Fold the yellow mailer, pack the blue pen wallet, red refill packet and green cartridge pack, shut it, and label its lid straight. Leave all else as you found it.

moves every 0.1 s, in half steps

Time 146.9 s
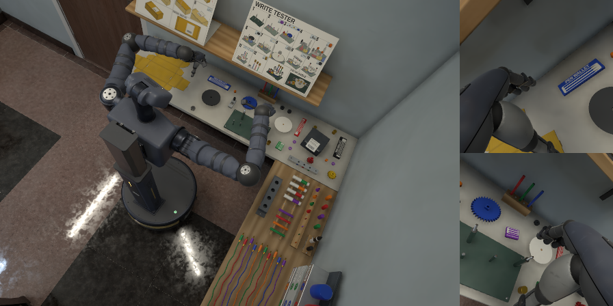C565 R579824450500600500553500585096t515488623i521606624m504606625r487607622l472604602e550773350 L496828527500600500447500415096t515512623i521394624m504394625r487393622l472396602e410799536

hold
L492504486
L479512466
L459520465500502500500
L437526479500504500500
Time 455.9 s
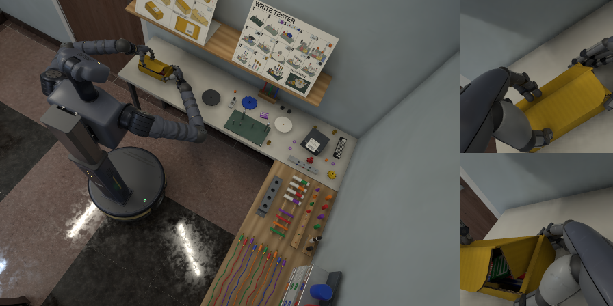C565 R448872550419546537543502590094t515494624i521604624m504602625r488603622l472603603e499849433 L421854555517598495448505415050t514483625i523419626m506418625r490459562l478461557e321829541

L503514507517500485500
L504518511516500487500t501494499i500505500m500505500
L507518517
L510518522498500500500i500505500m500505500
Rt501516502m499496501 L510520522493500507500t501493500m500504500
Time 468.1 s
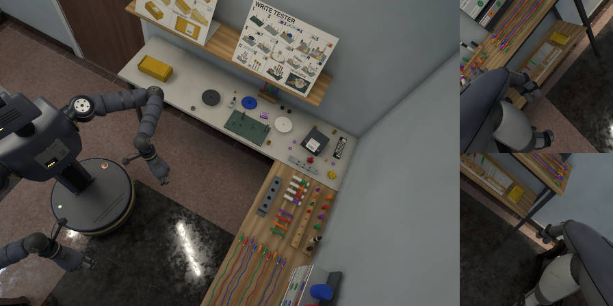C565 R387841277500600500589500454096t515488623i523606624m506606625r490540566l479539560e287815265 L456841370500600500432500573052t515486624i524420626m506420625r490460566l479461560e444812466

L502502500 B552502544
B556502551
B560502555
R504500503 B563503560
L502500502 B565503564
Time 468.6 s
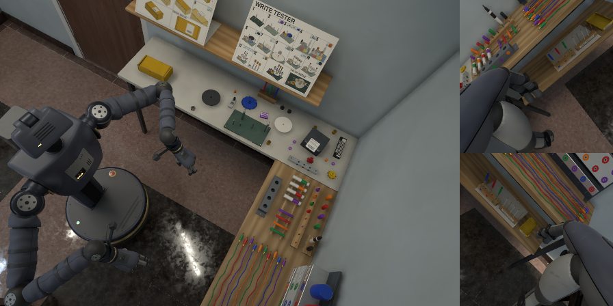C565 R435841277500600500596500473096t515488623i523606624m506606625r490540566l479539560e345815244 L484841382500600500419500558052t515486624i524420626m506420625r490460566l479461560e453812474

B567503566
B569503568
L500500502 B571504571
B571504573
B571504573
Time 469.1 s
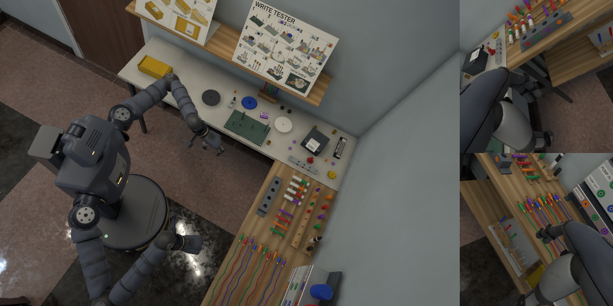C565 R504841296500600500600500503096t515488623i523606624m506606625r490540566l479539560e420815236 L519841410500600500405500531052t515486624i524420626m506420625r490460566l479461560e461812488

B570504572
B569504571
B567504570
B565504567
B562504564
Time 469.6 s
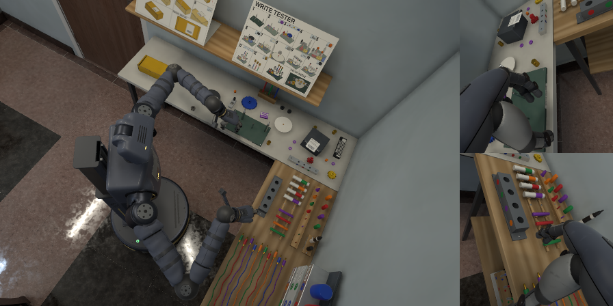C565 R557841329500600500595500530096t515488623i523606624m506606625r490540566l479539560e493815249 L542841443500600500400500505052t515486624i524420626m506420625r490460566l479461560e465812503

B558504560
B554503556
R496498499 B550503550
B546503546
B541502541
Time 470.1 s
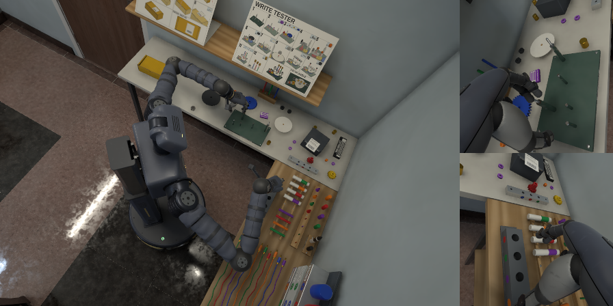C565 R590841364500600500587500549096t515488623i523606624m506606625r490540566l479539560e546815273 L551841472500600500401500484052t515486624i524420626m506420625r490460566l479461560e464812515

L500500500 B535502533
B529501527
R496498497 B523501521
B517501515
R499498496 L499498496 B510501509
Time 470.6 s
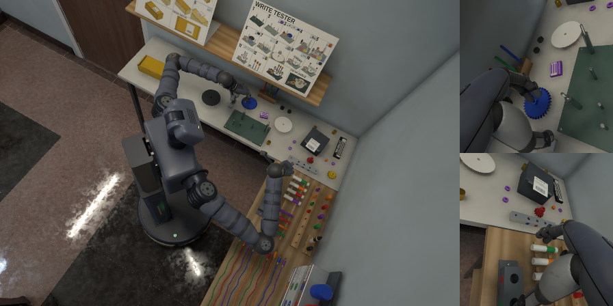C565 R603841381500600500582500557096t515488623i523606624m506606625r490540566l479539560e570815289 L555841486500600500403500475052t515486624i524420626m506420625r490460566l479461560e464812521

B504501503
hold
hold
R498500500
hold
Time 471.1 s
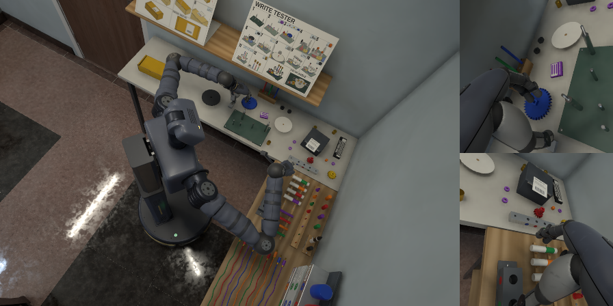C565 R603841381500600500582500557096t515488623i523606624m506606625r490540566l479539560e571815290 L555841486500600500403500475052t515486624i524420626m506420625r490460566l479461560e465812521

hold
hold
hold
hold
R511504506505498493500t500503501i500494501m500496500 B500500500
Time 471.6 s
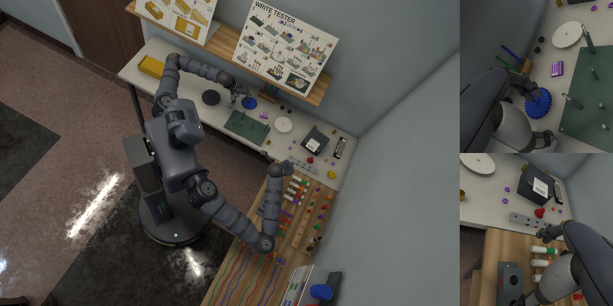C565 R604841381501600501582499557096t515488623i523606624m506606625r490540566l479539560e571815290 L555841486500600500403500475052t515486624i524420626m506420625r490460566l479461560e464812521

R522508514512496488500t500511501i500484501m500488500
R526510517515494486500t500512501i500485501m500488500
R530510517515494484500t499512500i500488500m500488500
R530512517515494482500t499511500i500488500m500488500
R530512517515494482500t500512500i500488500m500488500
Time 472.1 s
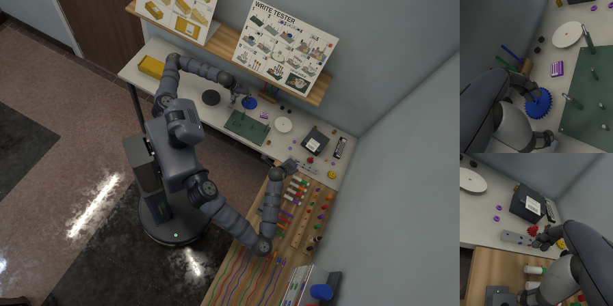C565 R612844387515598515577479560064t515506625i523583625m506587625r490540566l479539560e569818288 L555841486500600500403500475052t515486624i524420626m506420625r490460566l479461560e464812521

R530512517515494482500t500513500i500488500m500488500
R530512517517494483500t500511500i500488500m500488500
R529512519517494483500t500510500i500490500m500488500
R530512517515494482500t500509500i500495500m500490500
R530512517515494484500t500508500i500497500m500495500
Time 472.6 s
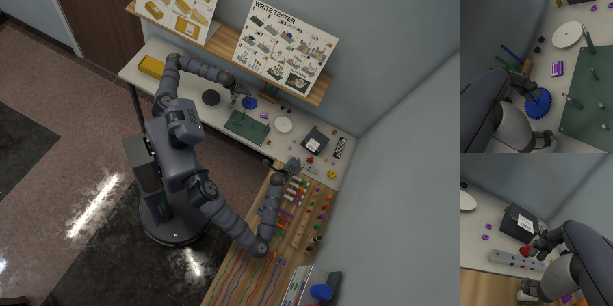C565 R621847392529591530568459560031t515523625i523568626m506569625r490540566l479539560e566823286 L555841486500600500403500475052t515486624i524420626m506420625r490460566l479461560e464812521

R530512517517494485500t500504500m500497500
R529512519517494483500i500498500
R530512517515494482500t501508498i500495499m500495499r500500498l500500499
R532512518515494482500t500502500i501500500m500499500r500501500l501500500
R532514518515494482500i500502500m500501500r500500501
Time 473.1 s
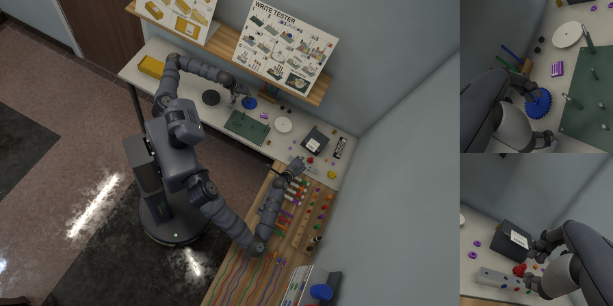C565 R630850398541580545557440556021t515529624i524565625m506565625r490540565l479539559e565830288 L555841486500600500403500475052t515486624i524420626m506420625r490460566l479461560e464812521

R530514517515494484500r500500501l500500501
R529514519515494484500t500499500i500501500
R529512519515496484500
R527514519512496488500
R529516521510496490500
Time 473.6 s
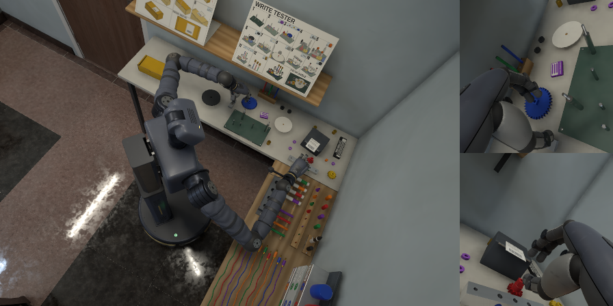C565 R638853404548567556545426550025t515527624i524567625m506567625r490540566l478539560e563841295 L555841486500600500403500475052t515486624i524420626m506420625r490460566l479461560e464812521

R528516525508496489500
R530518529508498491500
R531522532505498495500
R531524534
R529522533502500498500
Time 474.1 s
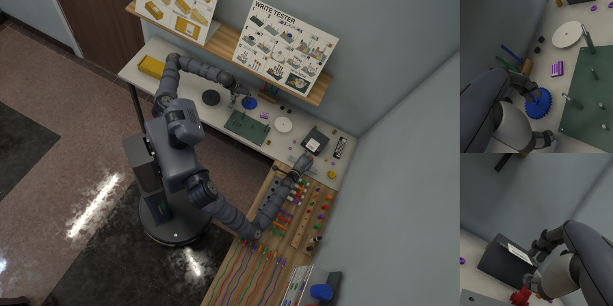C565 R647859412550562561540422548025t515527624i524567625m506567625r490540566l478539560e565848307 L555841486500600500403500475052t515486624i524420626m506420625r490460566l479461560e464812521

R527520533
R522518528
R513510516
hold
hold
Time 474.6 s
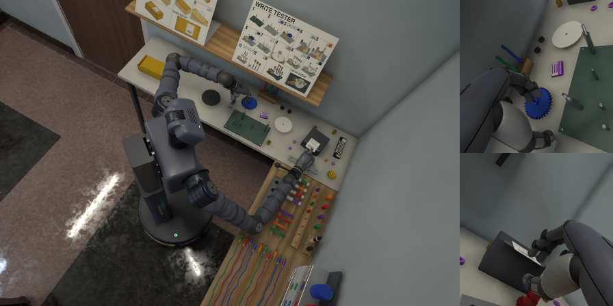C565 R651862417550561561539421547025t515527624i524567625m506567625r490540566l478539560e567849315 L555841486500600500403500475052t515486624i524420626m506420625r490460566l479461560e464812521

hold
hold
R512500514
R524498528
R525496535
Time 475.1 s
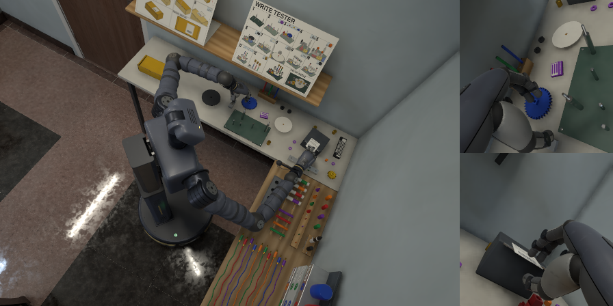C565 R654862421550561561539421547025t515527624i524567625m506567625r490540566l478539560e569849318 L555841486500600500403500475052t515486624i524420626m506420625r490460566l479461560e464812521

R523498530
R520498524
R517500519
R510500512
hold
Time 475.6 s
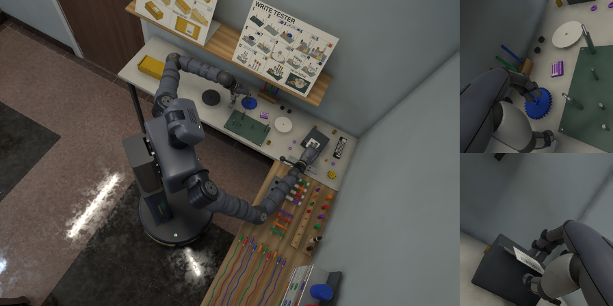C565 R658862426550561561539421547025t515527624i524567625m506567625r490540566l478539560e573846326 L555841486500600500403500475052t515486624i524420626m506420625r490460566l479461560e464812521

hold
Rt500504500i500496500m500496500
Rt500505500i500495500
Rt500505500i500495500m500495500
Rt500504500i500495500m500495500
Rt500504500i500495500m500495500
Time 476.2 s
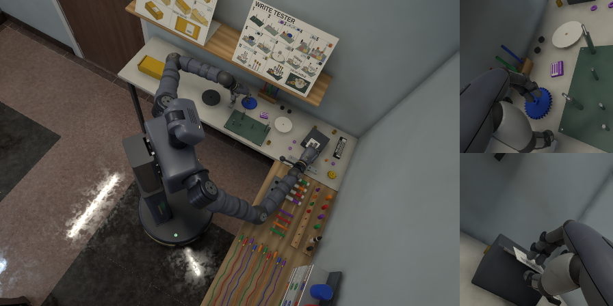C565 R658862426550561561539421547014t515533624i524561625m506561625r490540566l478539560e573846326 L555841486500600500403500475052t515486624i524420626m506420625r490460566l479461560e464812521

Rt500504500i500495500m500495500
Rt500504500i500495500m500495500
Rt500504500i500495500m500495500
Rt500505500i500499500m501500500
Rt500505500
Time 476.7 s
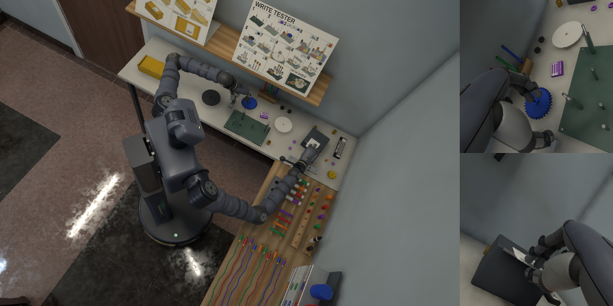C565 R658862426550561561539421547003t515537625i524556626m506556626r490540566l478539560e573846326 L555841486500600500403500475052t515486624i524420626m506420625r490460566l479461560e464812521

Rt500506499m500501499
Rt500504498i499494498m499495498r500500499l501500499
Rt500508497i498491497m499492497r500500497l501500497
Rt501511495i497489496m499490496
Rm500493497r500500497l501500497
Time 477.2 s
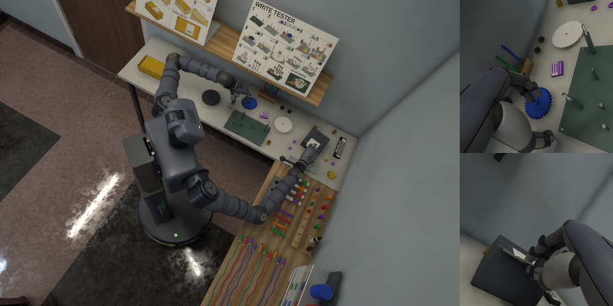C565 R658861427550561561539421547000t515542624i524554625m506555625r490540564l479539558e573846326 L555841486500600500403500475052t515486624i524420626m506420625r490460566l479461560e464812521

Rr500500497l501500497
Rr500500497
Rr500500497l500500498
Rr500500497l500500498
R498502498
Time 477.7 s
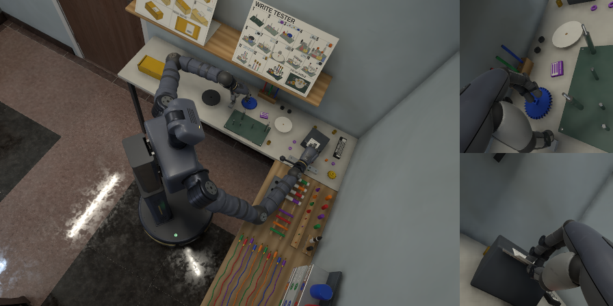C565 R658861427550561561539421547000t515542623i523554625m507554625r490540559l479539554e573846326 L555841486500600500403500475052t515486624i524420626m506420625r490460566l479461560e464812521

R498496498t501509497m499493497r500501498l500501498
R498490498
R495484495
R493478491i499493497r499501499l500501499
R492476488
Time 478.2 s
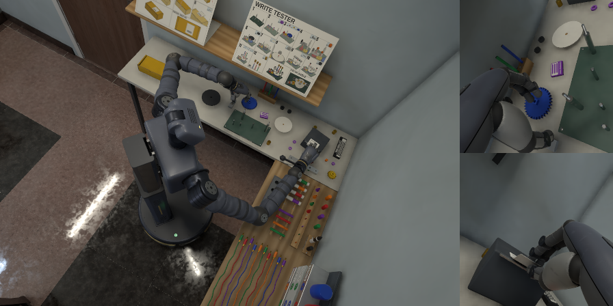C565 R658858426550561561539421547000t515542623i523553625m506553625r490541557l479541552e573845324 L555841486500600500403500475052t515486624i524420626m506420625r490460566l479461560e464812521

R490476488
R485478483t502510496i499494498r500502499l500501499
R482478477
R480476474
R480478476
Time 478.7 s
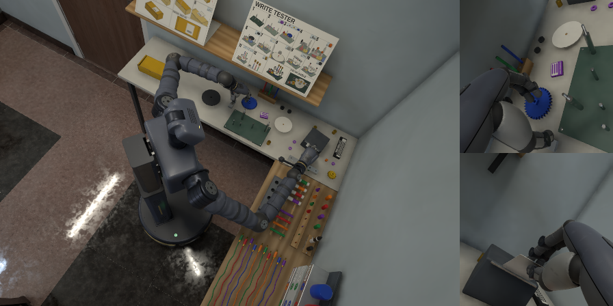C565 R654853421550561561539421547000t515542623i524553625m506553625r490543556l478542551e572843316 L555841486500600500403500475052t515486624i524420626m506420625r490460566l479461560e464812521

R488488486
hold
hold
hold
R498500500
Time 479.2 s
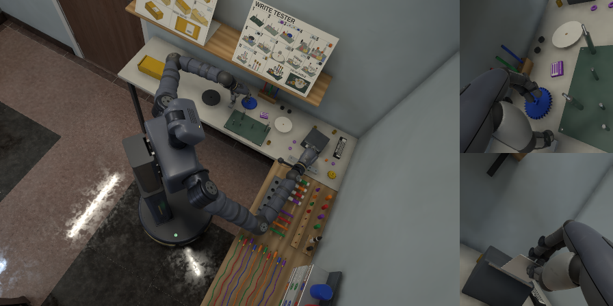C565 R652850419550561561539421547000t515542623i524553625m506553625r490543556l478542551e572842313 L555841486500600500403500475052t515486624i524420626m506420625r490460566l479461560e464812521

R498488500
R498468500
R481456493495504503500
R449454479493508507500e499470455
R424460471490508510500e491472444
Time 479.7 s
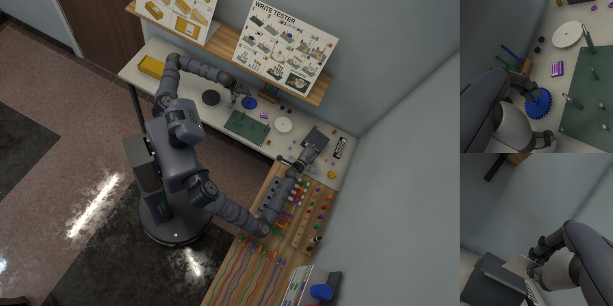C565 R649844418550564559542423548000t515542623i524552625m506553625r490543556l478542551e572838308 L555841486500600500403500475052t515486624i524420626m506420625r490460566l479461560e464812521

R414468467488510512500e487476447
R412474467488510512500e488476453
R412474469488510512500
R412474469485510514500
R414474467485512514500
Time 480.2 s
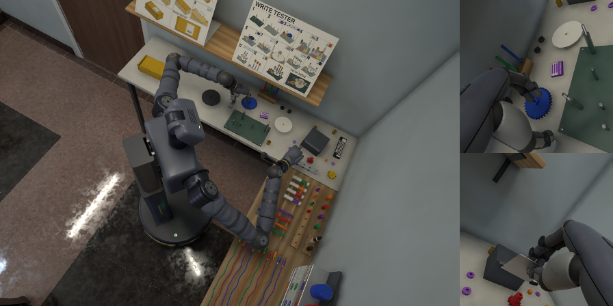C565 R625836408548575546555434551000t515542623i524552625m506553625r490543556l478542551e569831295 L555841486500600500403500475052t515486624i524420626m506420625r490460566l479461560e464812521

R424476471488510510500
R441482478492506509500
R464490488495504507500
R487496496
R498498500
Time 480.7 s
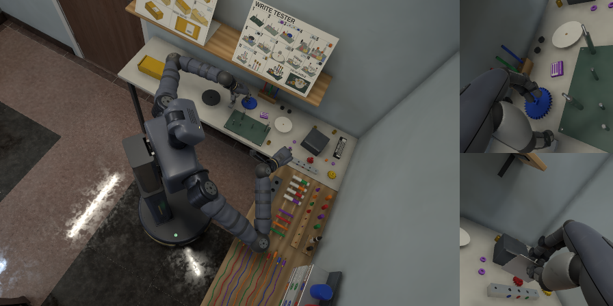C565 R609831402544582537563443552000t515542623i524552625m506553625r490543556l478542551e569828293 L555841486500600500403500475052t515486624i524420626m506420625r490460566l479461560e464812521

hold
hold
B500500498
B498500491
Rt500510497m499495498 B497500481
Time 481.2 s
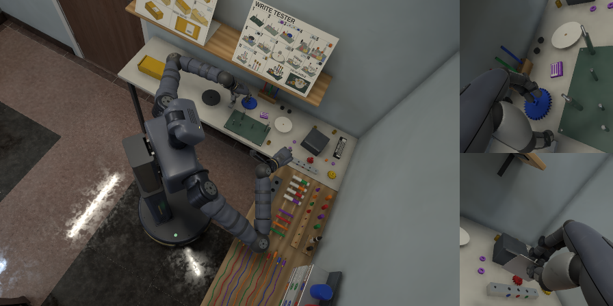C565 R609831400544582536564443551000t515542623i524552625m506553625r490543556l478542551e568828292 L556841485500600500403500476052t515486624i524420626m506420625r490460566l479461560e465812521

B495500471
R499500496 L501498496 B493500463
B492500455
B491500447
R500500498 B489501440
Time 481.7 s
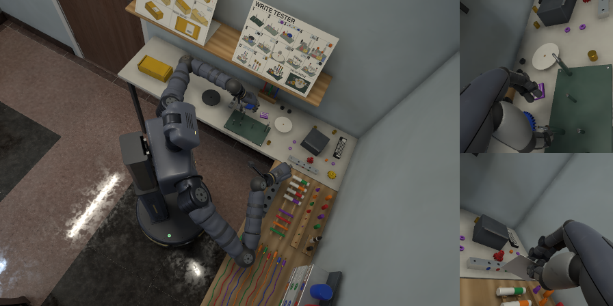C565 R606831377549582529571443541000t515542624i524552625m505554625r490543556l478542551e549828276 L567841469500600500400500491052t515486624i524420626m506420625r490460566l479461560e483812518

L500500498 B488501434
B488501429
B487501426
L502500500 B486501423
B486501421
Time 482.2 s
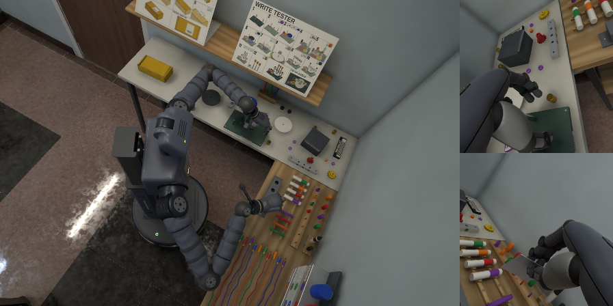C565 R595831340555582516579443522000t515542624i524552625m505554625r490543556l478542551e510828255 L580841439500600500401500515052t515486624i524420626m506420625r490460566l479461560e514812506

R498498500 B486501420
R498498498500502500500 B486501421
R500500500 B486501424
B487501427
R500500502 B488501431
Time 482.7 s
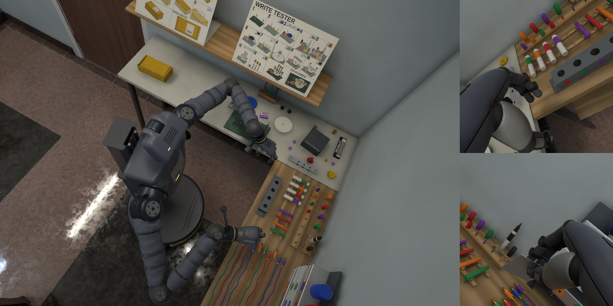C565 R566831299557582497582443495000t515542624i524552625m505554625r490543556l478542551e464828245 L584841397500600500411500546052t515486624i524420626m506420625r490460566l479461560e541813484

B489501435
B490501442
L500500502 B491501449
B492501457
R502500502 B494501466
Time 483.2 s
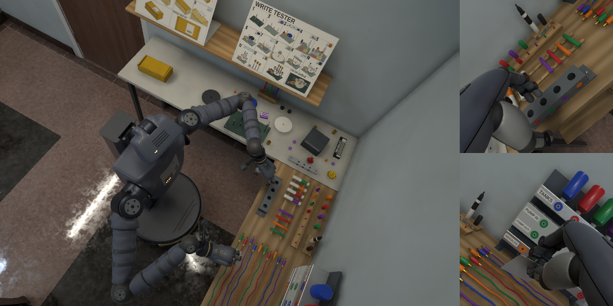C565 R541831277555582485579443477000t515542624i524552625m505554625r490543556l478542551e429828247 L579841370500600500423500564052t515486624i524420626m506420625r490460566l479461560e556812464

L500500502 B496500475
R504500501 B497500484
R504500503 L502500502 B498500492
B495500498
L500500502 B485500500
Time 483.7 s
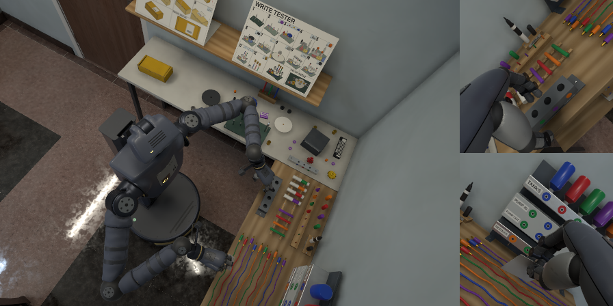C565 R534831273554582482578443473000t515542624i524552625m505554625r490543556l478542551e421828249 L577841363500600500427500568052t515486624i524420626m506420625r490460566l479461560e558812459

B473500501
R493494503498498500500 B462500502
B453500503
B446500503
R498500502 B441500503
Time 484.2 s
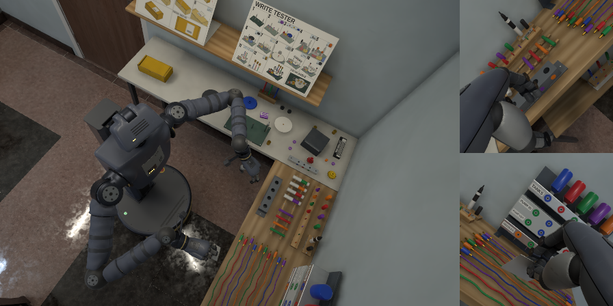C565 R518831284554582482578443474000t515542624i524552625m505554625r490543556l478542551e403828261 L561841374500600500427500568052t515486624i524420626m506420625r490460566l479461560e540812471

B437500502
Rm500494497 B435500502
B436500502
B439500501
B445500501
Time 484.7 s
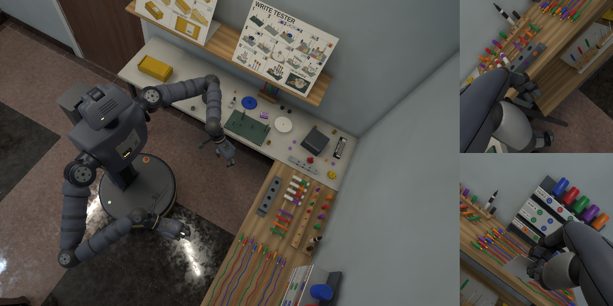C565 R487831305555582482578443475000t515542624i524552625m506553625r490543556l478542551e374828280 L529841396500600500427500568052t515486624i524420626m506420625r490460566l479461560e510812491

B452500501
B460500501
B470500500
B482500500
B493500500
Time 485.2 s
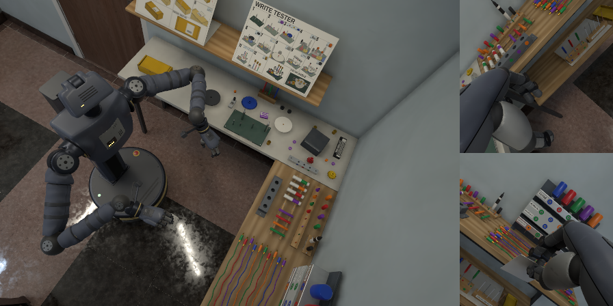C565 R471831316555582482578442475000t515542624i524552625m506553625r490543556l478542551e358828291 L513841407500600500426500568052t515486624i524420626m506420625r490460566l479461560e493812502

B499500502
B501500507
B500500514
B500500521
R499498504 B500500528
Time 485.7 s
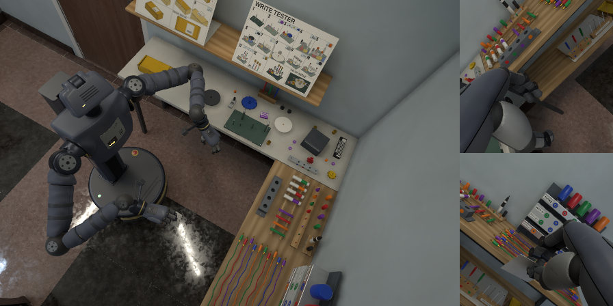C565 R475831320555582485579443478000t515542624i524552625m506553625r490543556l478542551e364828290 L513841413500600500424500564052t515486624i524420626m506420625r490460566l479461560e490812507

L502500502 B500500534
B500500540
B500500545
R500498502 B500500551
L500500502 B500500556
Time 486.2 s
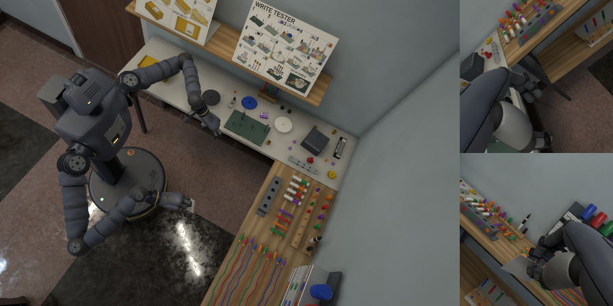C565 R491831338557582494582443491000t515542624i524552625m506553625r490543556l478542551e386828290 L514841435500600500414500551052t515486624i524420626m506420625r490460566l479461560e475812525

B500500561
B500500564
B500500568
R500500502 B499500572
B499500576
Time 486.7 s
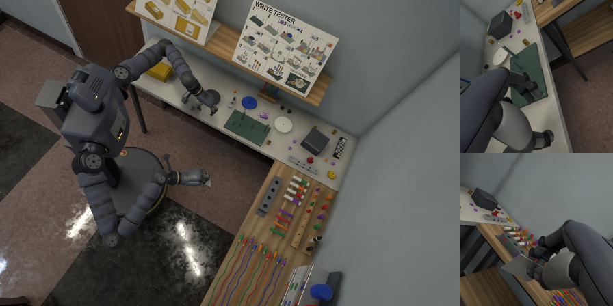C565 R509831370557582508581443512000t515542624i524552625m506553625r490543556l478542551e420828297 L507841469500600500404500528052t515486624i524420626m506420625r490460566l479461560e447812546

L498500502 B500500578
B500500580
B500500581
B500500583
B500500584
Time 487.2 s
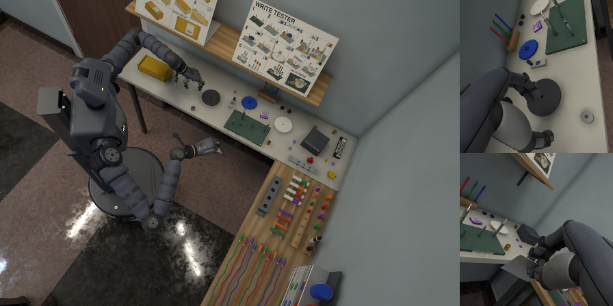C565 R520831413551582525574443536000t515542624i524552625m506553625r490543556l478542551e457828316 L487841507500600500400500498052t515486624i524420626m506420625r490460566l479461560e406812562

B500500584
B500500583
B500500583
B500500582
B500500579
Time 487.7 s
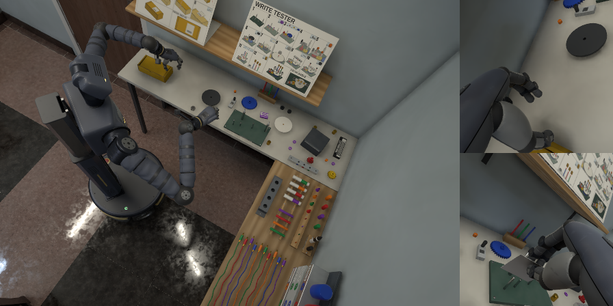C565 R517831459541582540558443558000t515542624i524552625m506553625r490543556l478542551e487828347 L455841538500600500406500466052t515486624i524420626m506420625r490460566l479461560e362812565

B500500577
B499500574
B499500571
B500500567
B500500564
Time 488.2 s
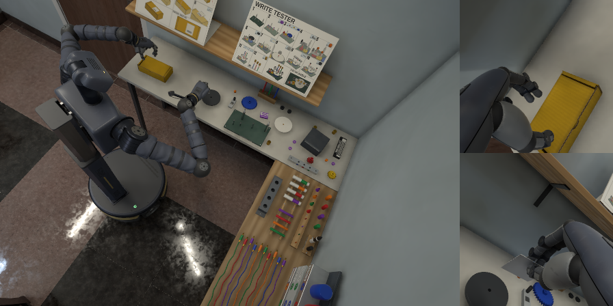C565 R501831496528582550540443572000t515542624i524552625m506553625r490543556l478542551e505828381 L421841555500600500419500441052t515486624i524420626m506420625r490460566l479461560e323812555

L502500500 B500500559
B500500554
R500498498 B500500549
B500500543
R502500498 B500500538
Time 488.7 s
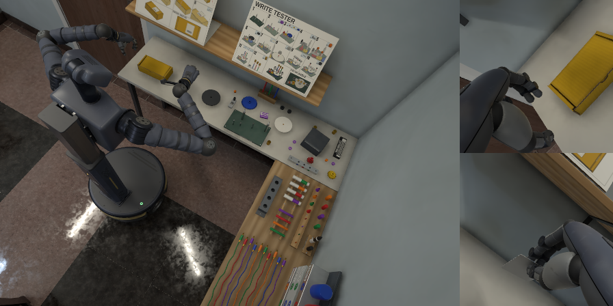C565 R485831520518582554525443578000t515542624i524552625m506553625r490543556l478542551e511828408 L394841562500600500433500426052t515486624i524420626m506420625r490460566l479461560e299812542

B500500532
L502500498 B500500526
B500500519
R500500498 B500500513
R502500498m500493496 L502500500 B500500507
